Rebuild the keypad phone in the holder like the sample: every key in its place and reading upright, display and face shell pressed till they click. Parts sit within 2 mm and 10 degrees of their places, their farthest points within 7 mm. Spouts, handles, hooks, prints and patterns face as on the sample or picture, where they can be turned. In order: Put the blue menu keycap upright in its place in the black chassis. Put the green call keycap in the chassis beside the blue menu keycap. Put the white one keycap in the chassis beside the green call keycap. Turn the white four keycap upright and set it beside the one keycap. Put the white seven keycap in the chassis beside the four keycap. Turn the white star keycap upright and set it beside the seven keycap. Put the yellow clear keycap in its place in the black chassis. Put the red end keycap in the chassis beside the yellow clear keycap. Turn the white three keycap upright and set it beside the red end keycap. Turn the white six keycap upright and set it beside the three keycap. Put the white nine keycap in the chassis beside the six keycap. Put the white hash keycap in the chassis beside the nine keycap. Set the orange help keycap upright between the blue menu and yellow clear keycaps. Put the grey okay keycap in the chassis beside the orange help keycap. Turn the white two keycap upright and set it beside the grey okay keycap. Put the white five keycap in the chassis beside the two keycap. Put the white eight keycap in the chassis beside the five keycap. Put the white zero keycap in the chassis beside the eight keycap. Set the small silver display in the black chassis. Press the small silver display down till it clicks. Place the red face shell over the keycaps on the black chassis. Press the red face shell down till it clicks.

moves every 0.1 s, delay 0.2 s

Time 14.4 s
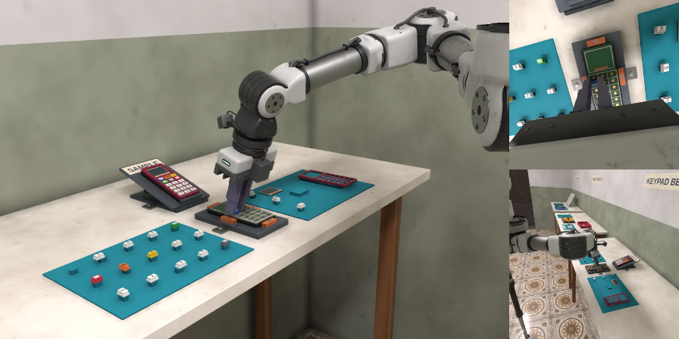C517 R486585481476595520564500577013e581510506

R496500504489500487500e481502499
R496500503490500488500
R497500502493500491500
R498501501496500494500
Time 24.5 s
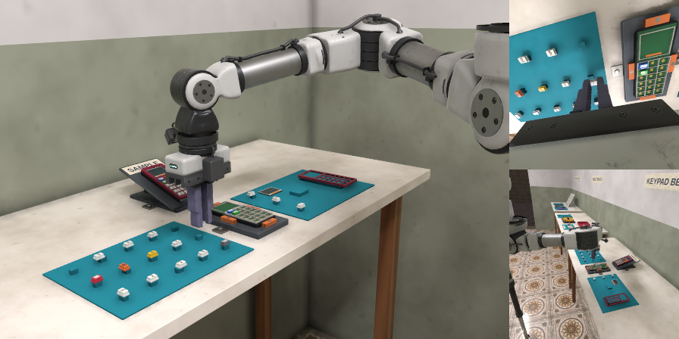C517 R475584465500600500563500577013e559511503

R531499527e538498507
R524508520e529501505
R515514513
R507513506
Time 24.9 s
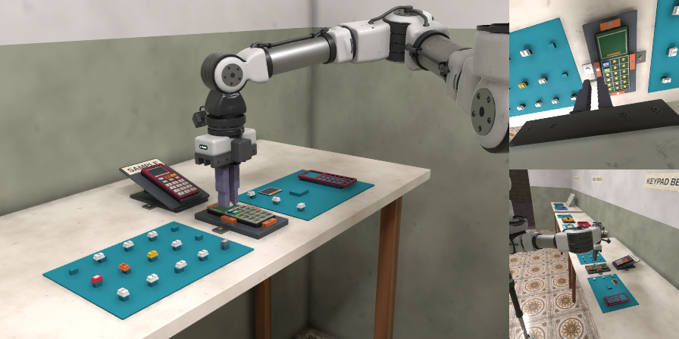C517 R487581476500600500564500577013e574510506

R502509502
hold
hold
hold
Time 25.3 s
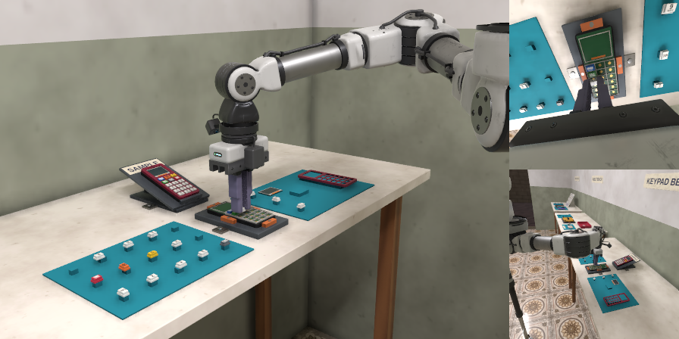C517 R490585478500600500564500577013e576512506

R500502500
R500504500
R500505500
R500504500501500500508
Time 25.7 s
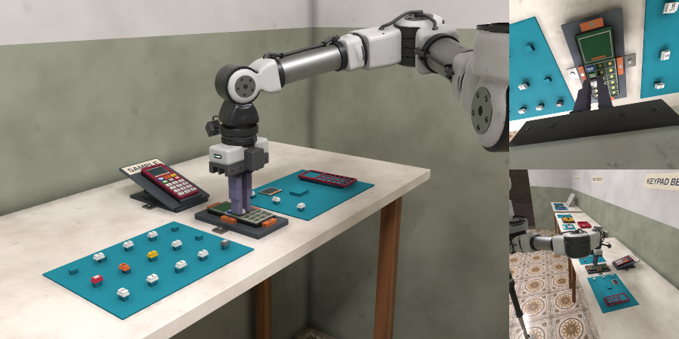C517 R490586478500600500564500577013e576512506

hold
R501503500500500500500
hold
hold
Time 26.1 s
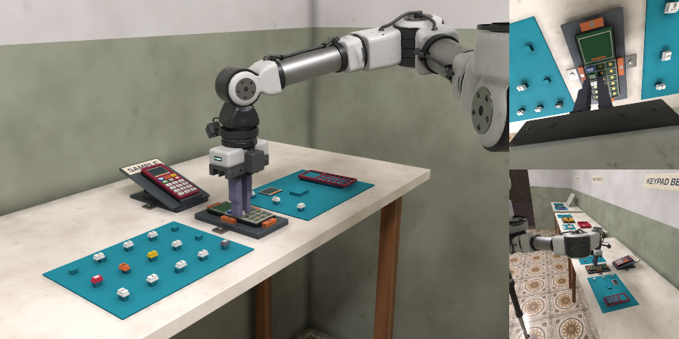C517 R490587478499600501564500577013e576512506

hold
hold
hold
R500497500
R499493499
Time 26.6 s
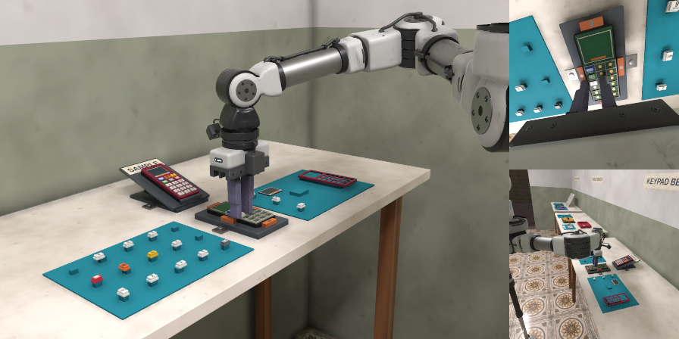C517 R490587478500600500564500577021e576513506

R497488495500497500500
R493486489500492500500
R487486478500484500500e482492496
R480487467500478500500e471493494
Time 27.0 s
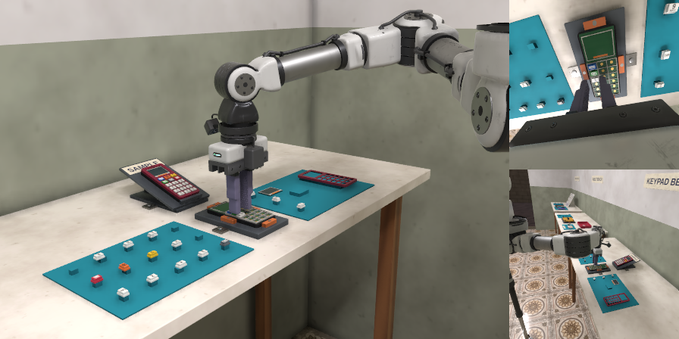C517 R489583476500600500560500580021e574511506

R473488456500470500500e459497491
R470491450500465500500e452501488
R468494446500463500500e448503484
R467496445500463500500e446506480
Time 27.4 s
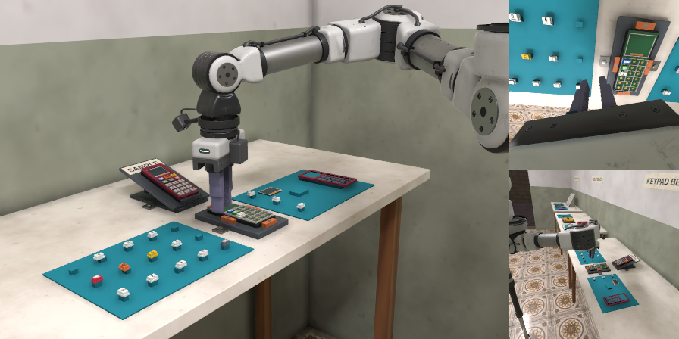C517 R479578459500600500524500597021e559510502

R467499445500462500500e446507476
R467502446500462500500e449506473
R468505446500463500500e450508469
R468508447500464500500e453511467
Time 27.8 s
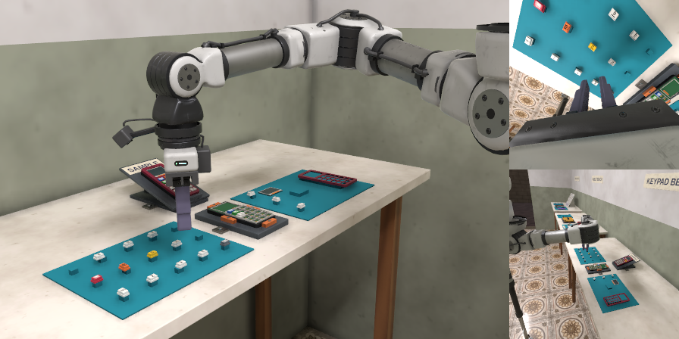C517 R466578436500600500471500596021e537512493

R472511453500467500500e459512468
R476512461500472501500e468512472
R483513473500481501500e478510479
R490514483500488501500
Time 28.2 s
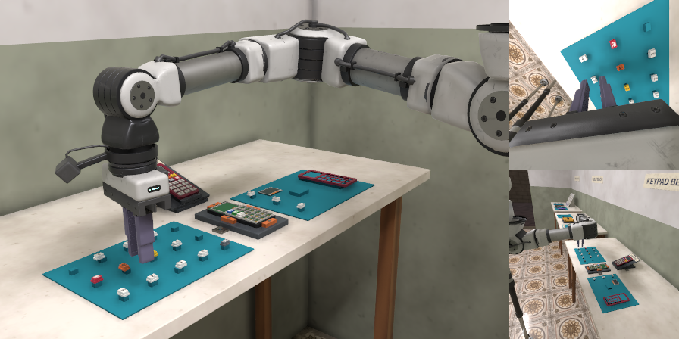C517 R454582417500600501431500572021e520516480

R495512493
R499508497
R500504500500500500500
hold
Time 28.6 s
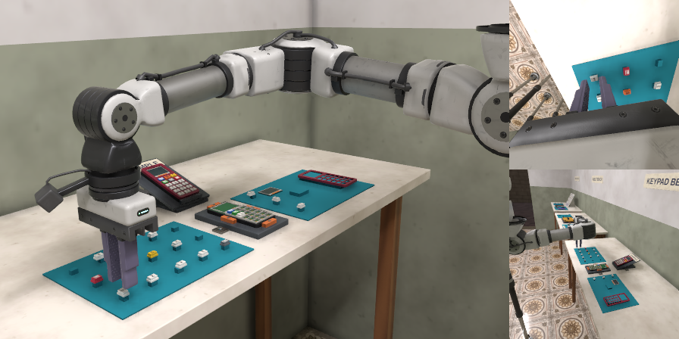C517 R452587412499600501423499564021e516520476

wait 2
R500502501
R500504500
R500505500499500500500
R500504500
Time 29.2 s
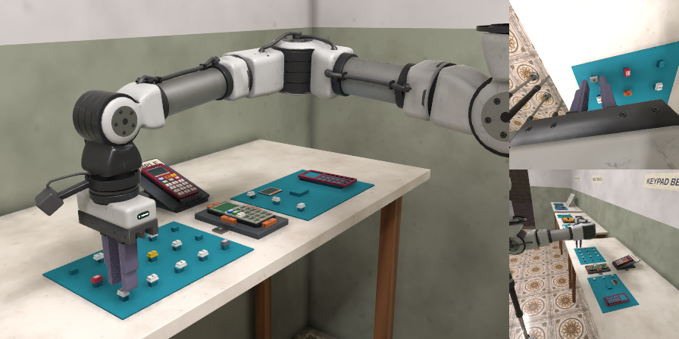C517 R452587412500600501423499564021e516520476

R500504501
R500504500
hold
hold
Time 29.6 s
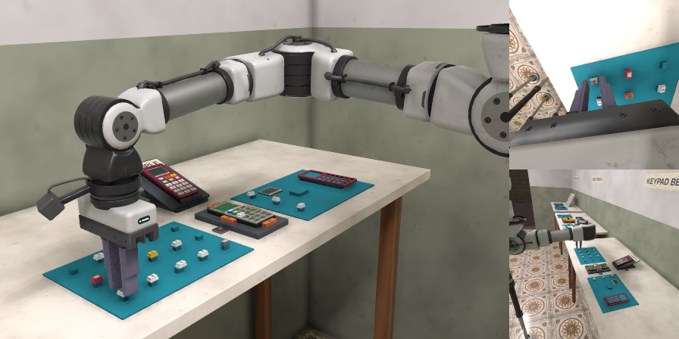C517 R452589412500600500423500564021e516522476

hold
R500500500500500500490
hold
hold
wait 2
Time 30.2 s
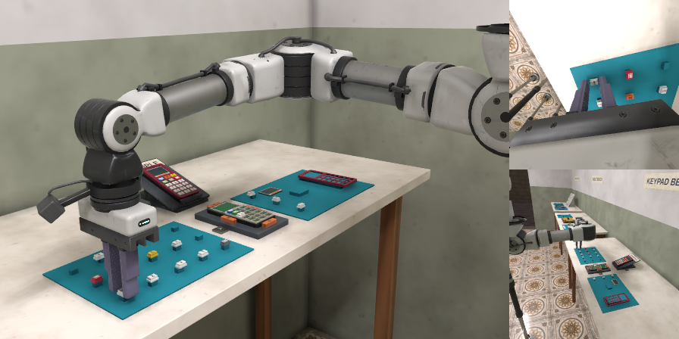C517 R452590412500600500423500564014e516522476

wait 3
R500497500
R500493501500501500500
R503488505500504500500
R507485511500508500500
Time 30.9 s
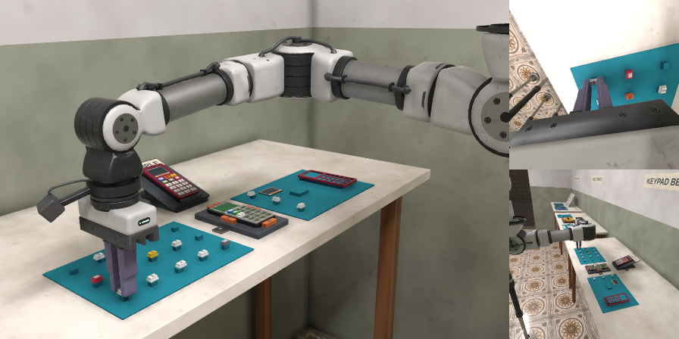C517 R452588412500600500423500564013e516521476

R514483521500515500500e517486516
R521484531500522499500e526483523
R528486542500530499500
R533488549500535500500
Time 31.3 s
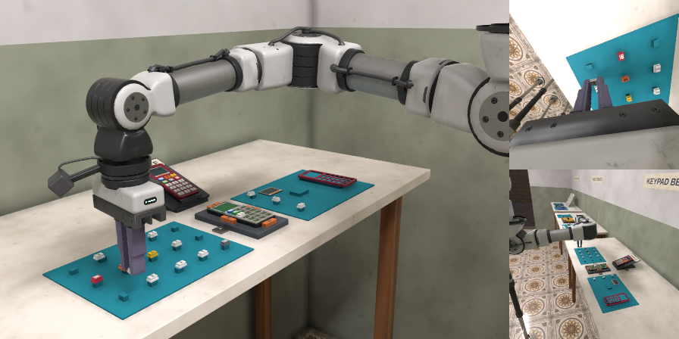C517 R457582420500600500438500578013e523516483

R535490553500537500500e551488533
R535492553500537500500e553487529
R535496553500538499500e553490525
R534499552500538499500e553493521
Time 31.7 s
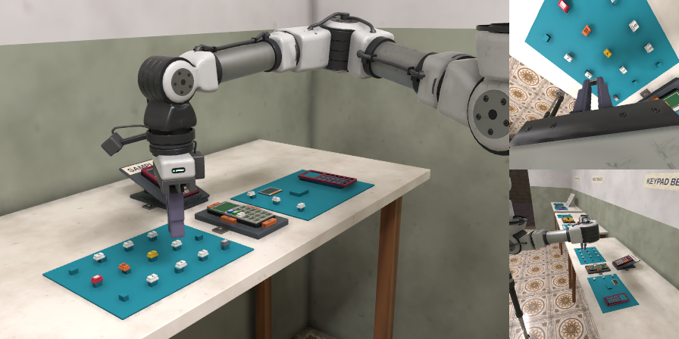C517 R470577441499600500484500599013e543511496

R534503552500538499500e552495517
R534505551500537500500e553498514
R531508546500533500500e545498509
R525511538500527500500e537500506
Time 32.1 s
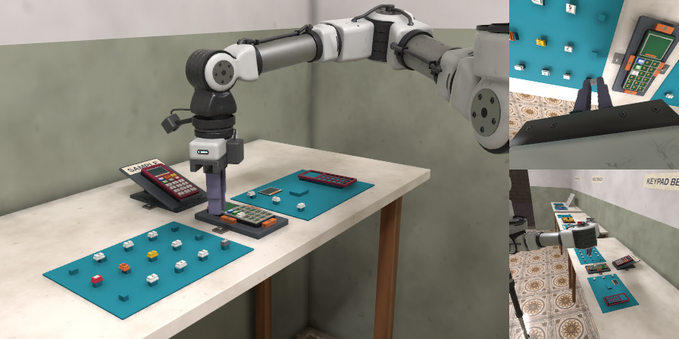C517 R484578463500600500538500593013e566509504

R517513526500519499500
R511514517500512499500
R505512508
R501508502
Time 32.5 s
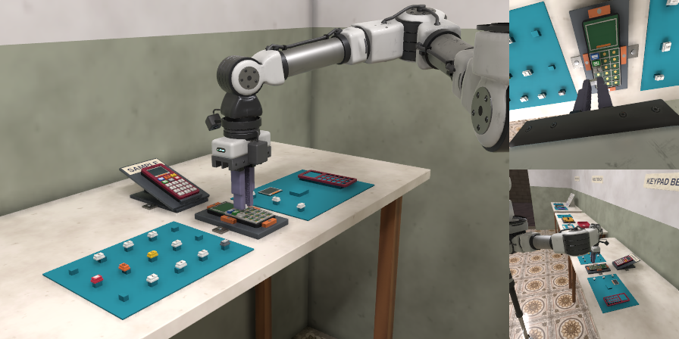C517 R492583475500600500563500577013e577510506

R500504500
hold
R500500500
hold
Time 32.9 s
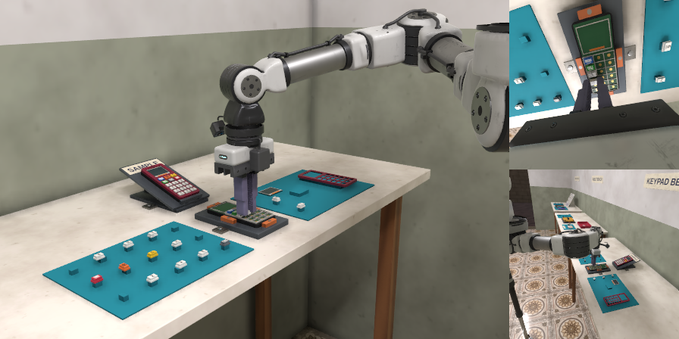C517 R493585476500600500564500577013e577511506

hold
R500502500
R500504500
R500505500
R500504500500500501508
hold
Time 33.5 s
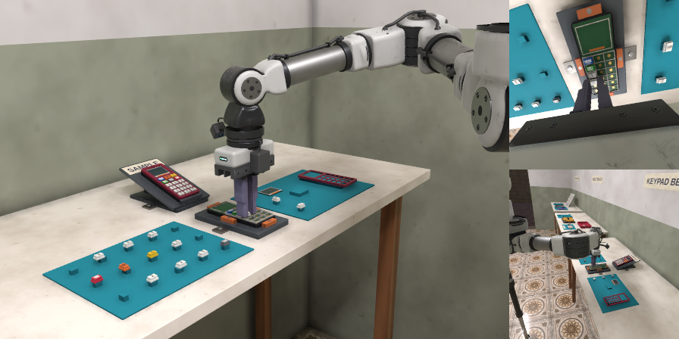C517 R493587476500600500564500577013e577512506

hold
hold
hold
hold
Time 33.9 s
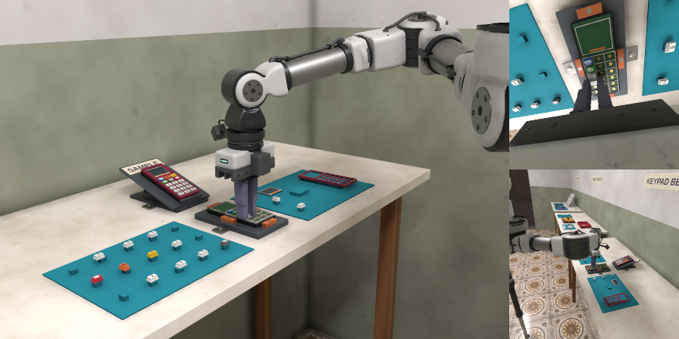C517 R493587476499600500564500577021e578513507

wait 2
R500497500
R501492500
R506486504
R514483511e518488498
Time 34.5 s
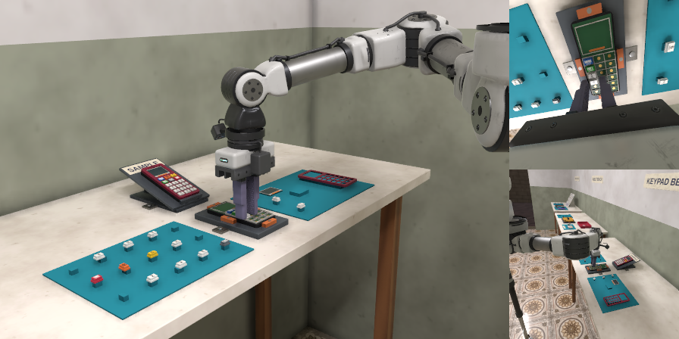C517 R493586476500600500564500577021e578512506

R528486521
R541491530
R548500535e557501495
R546507534e552501492
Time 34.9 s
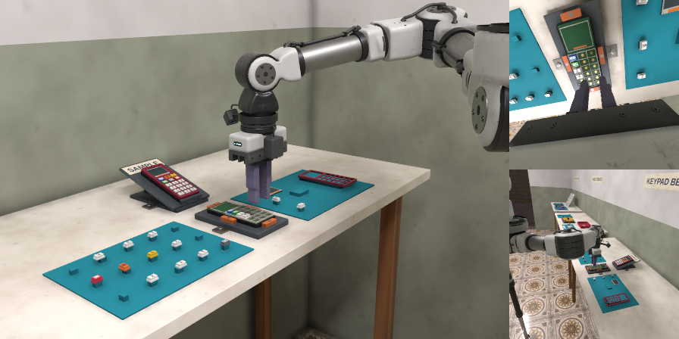C517 R501580482499600500564500577021e586509506

R535515525e537507494
R522519516e522511497
R510517507e508507499
R503512503e501504500
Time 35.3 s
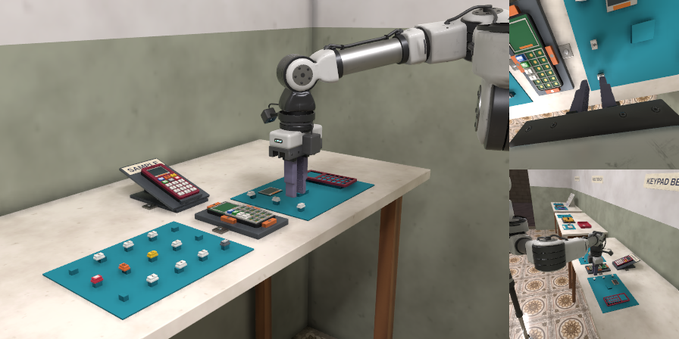C517 R518585495499600500564500577021e608511504

R500507500e498503501
R500505500
hold
R500501500
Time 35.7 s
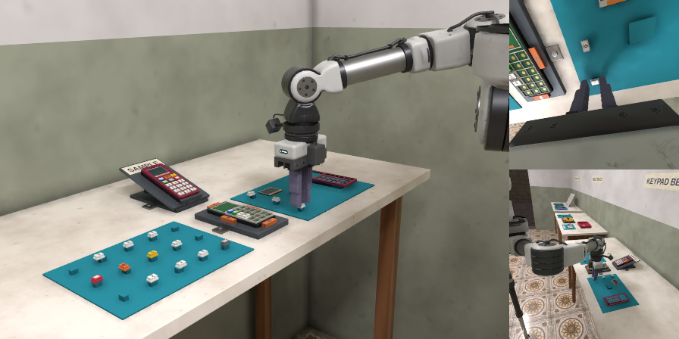C517 R519589496500600500564500577021e609513504

hold
hold
R500501500
R500501500500500500490
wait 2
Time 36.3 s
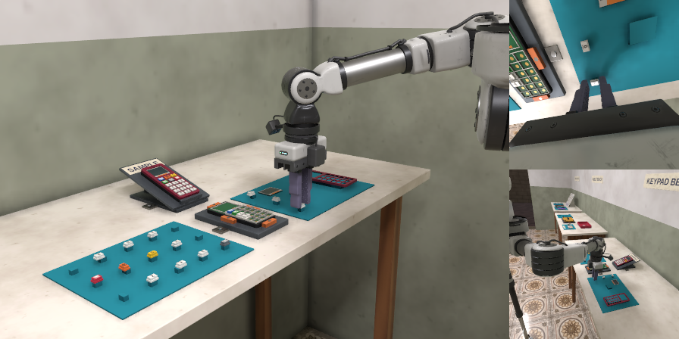C517 R519589496500600500564500577021e609513504

hold
hold
hold
hold
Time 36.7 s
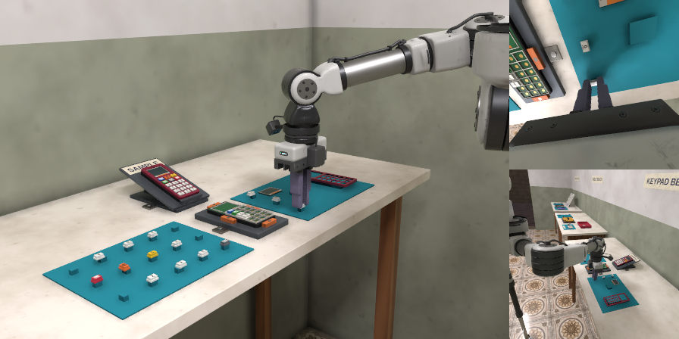C517 R519589496500600500564500577013e609513504

hold
R500497500
R499492499
R494485495
R487481489
R474481478
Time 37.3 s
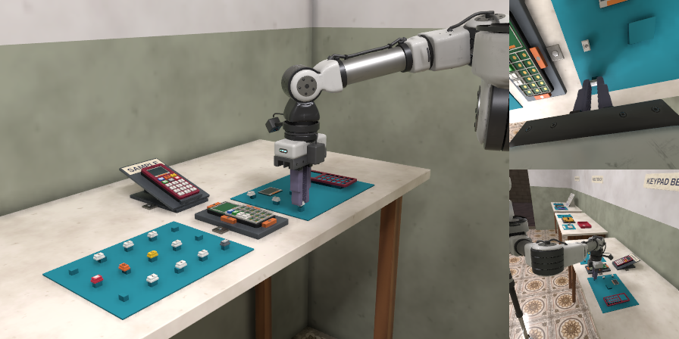C517 R518586495499600500564500577013e608512504

R462484467e456490506
R456492462500500499500e444490505
R457500463
R468509472
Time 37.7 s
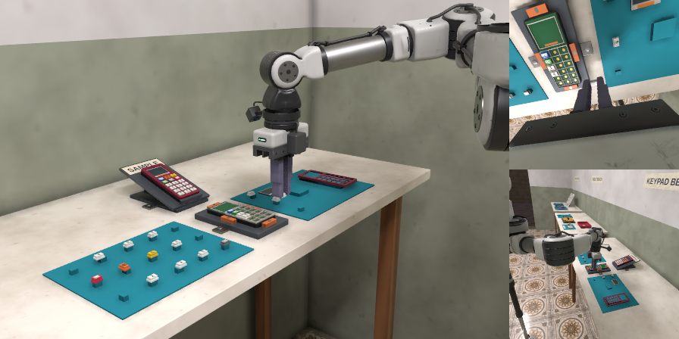C517 R504580483500600500564500577013e592508506

R480515482
R491513492
R497508497
R500504500
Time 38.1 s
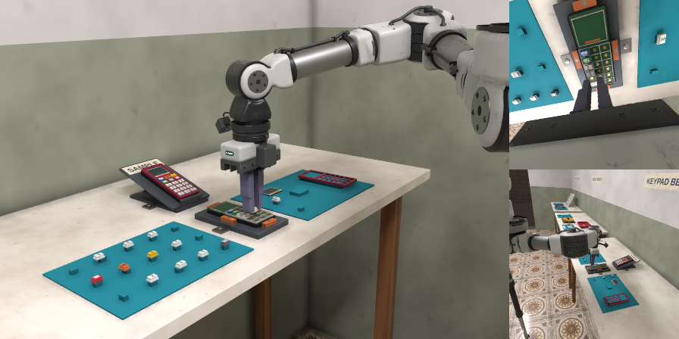C517 R495585474501600500564499577013e579511506

hold
hold
hold
R500501500
R499502501
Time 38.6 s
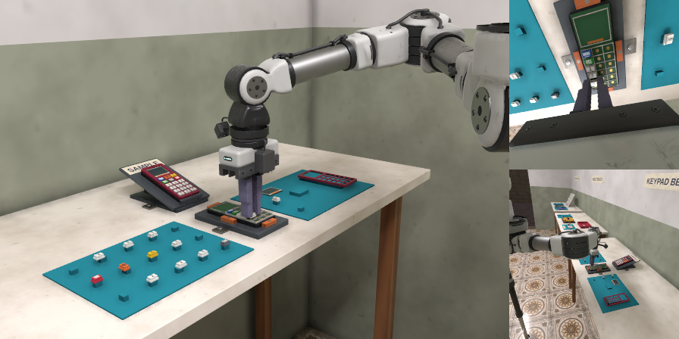C517 R495586474500600500564500577013e579511506

R499503501
R500503500
R500503499
R500503499500500500508
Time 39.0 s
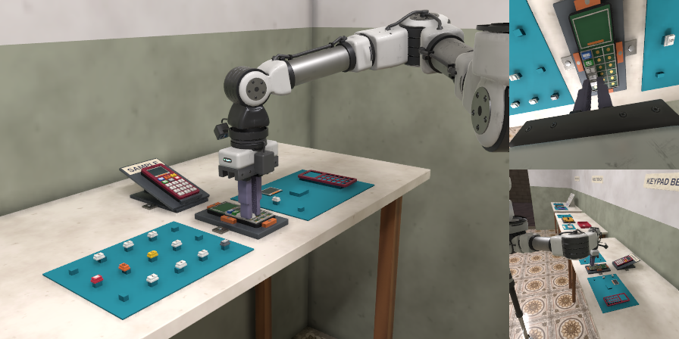C517 R494587475500600500564500577013e579512507

hold
hold
R501503500
hold
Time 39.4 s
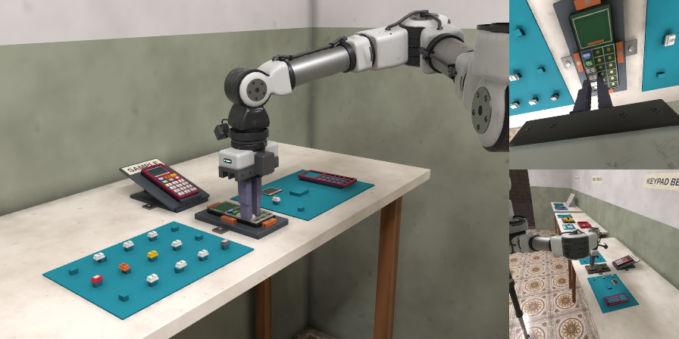C517 R494587474500600500564500577021e578512507

hold
R500497500
R499493499
R497487495e497490498
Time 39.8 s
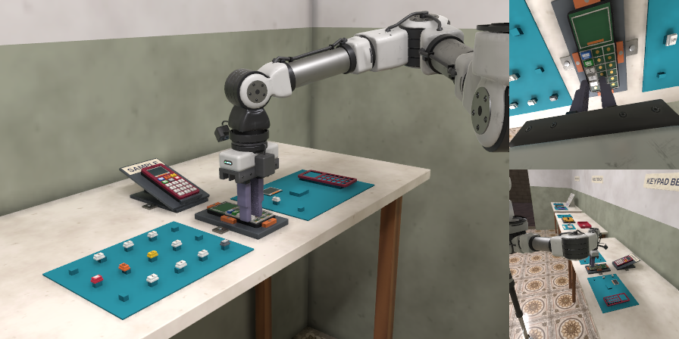C517 R495587475500600500564500577021e579512507

R493484489
R486485479
R479488469500499500500
R473492459e458494491
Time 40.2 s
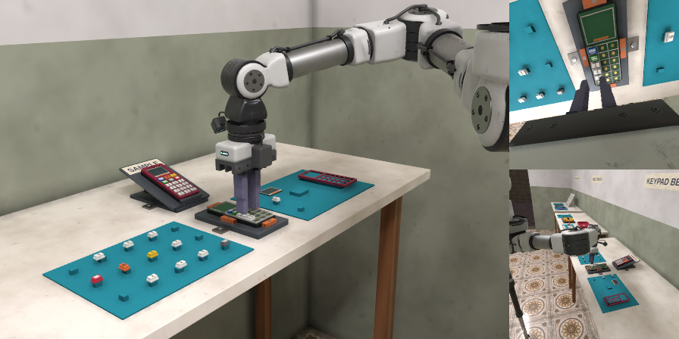C517 R492581470500600500564500577021e575509506

R469496452500498500500e450495487
R467500449e447498484
R467505449500498500500e446503481
R471510455e453506481
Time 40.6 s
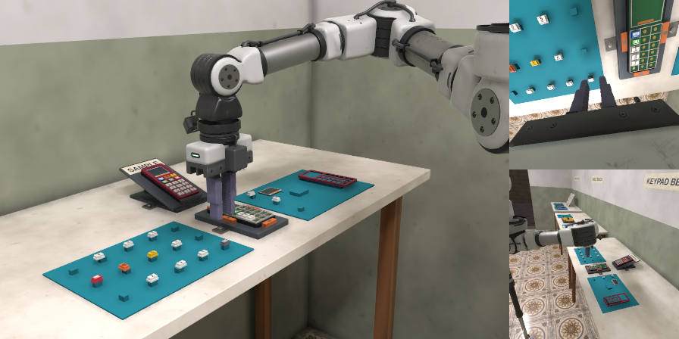C517 R480579451500600500562500578021e555507501

R476513462500499501500e461508482
R483515474
R489516484
R495514493
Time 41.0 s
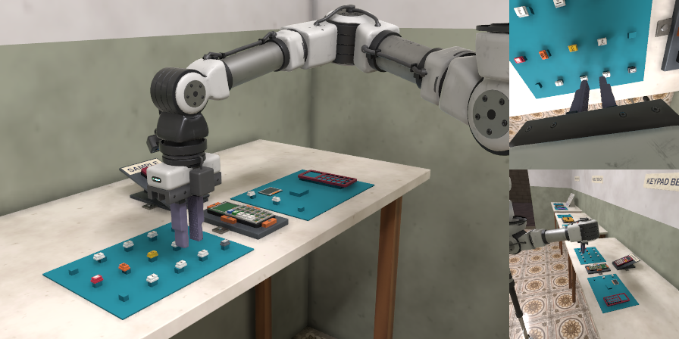C517 R470584435500600501561500579021e538510493

R499511497
R500507500
R500505500
hold
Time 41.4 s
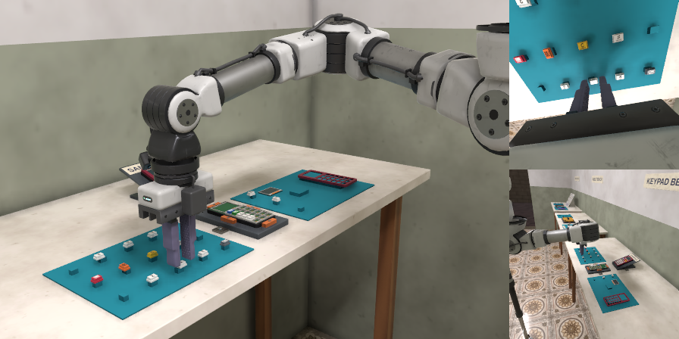C517 R468589433500600500561500579021e536513492

hold
hold
R500500500500500500490
hold
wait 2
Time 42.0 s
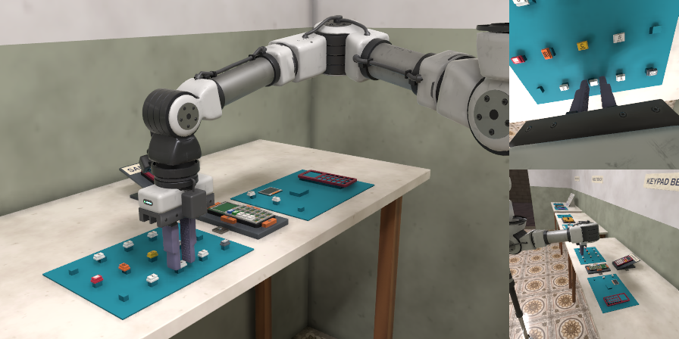C517 R468590433500600500561500579021e536514492

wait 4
R500497500
R500493501500499500500
R502490503500495500500
R504489505500488500500
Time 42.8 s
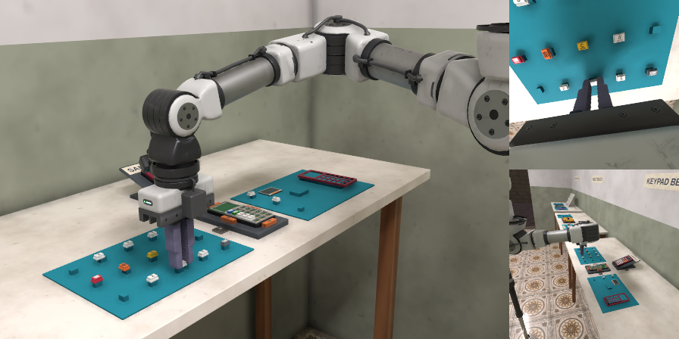C517 R468589433500600500561500579013e536513492

R507489510500478500500e512494506
R510489514500467500500e517495509
R514489519500456500500e522499512
R517490522500449499500e525503514
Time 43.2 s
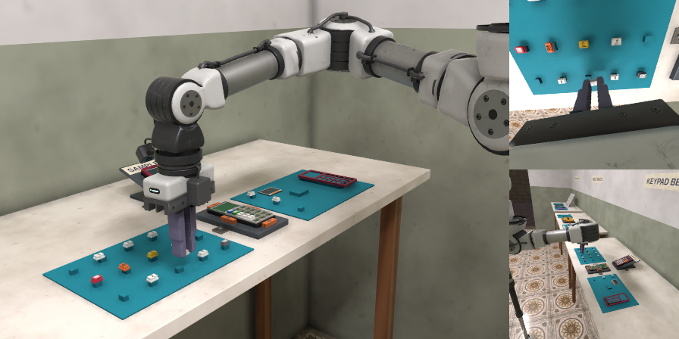C517 R470585435500600500547500588013e539512494

R518492524500445499500e527504514
R517493524500444499500e527505513
R518494524500444500500e528506512
R518495524500444500500e528506511
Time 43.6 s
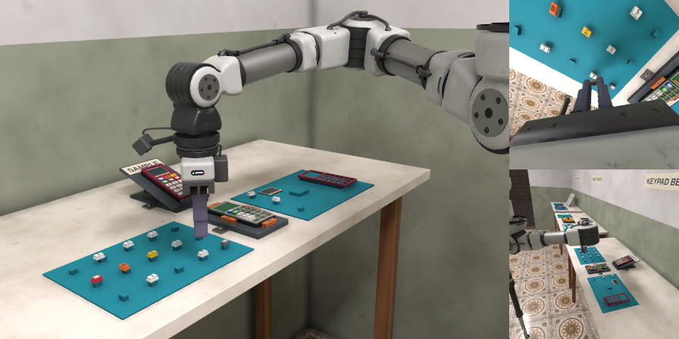C517 R477580445500600500471500596013e552513500

R518498524500444499500e527507510
R517499524500444499500e527508509
R517501524500444500500e528508508
R518502524500444500500e528509507
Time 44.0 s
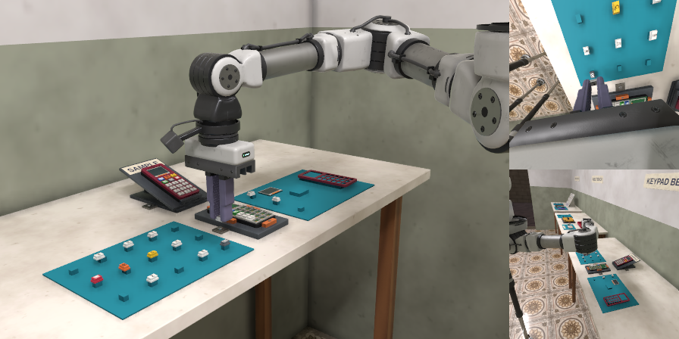C517 R484579454500600500416500555013e560515504

R518504524500444500500e527511506
R517505523500445500500e527509505
R515507521500451500500
R513508518500459500500
